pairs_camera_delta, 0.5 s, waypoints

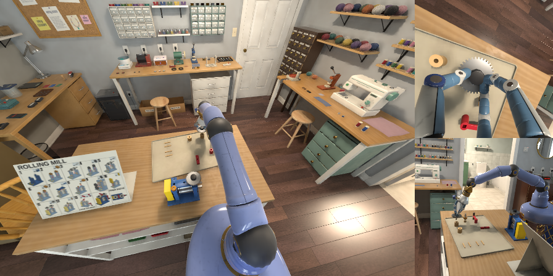R -26 -79 1016, -4 37 93, 99 -9 8, 16, tips 0 -35 146, 6 4 146, -5 4 145. Base. Camera 784, 0 -70 -72

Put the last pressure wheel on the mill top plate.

position x=-52 y=+75 z=-157 rotation rx=-4.9 ry=-20.0 rz=-25.9 grip=+5 thumb thumb_x=+0 thumb_y=+23 thumb_z=-8 index index_x=-24 index_y=-17 index_z=-21 middle middle_x=+24 middle_y=-15 middle_z=-20 | base forward=+0 left=+0 turn_left=+0.0
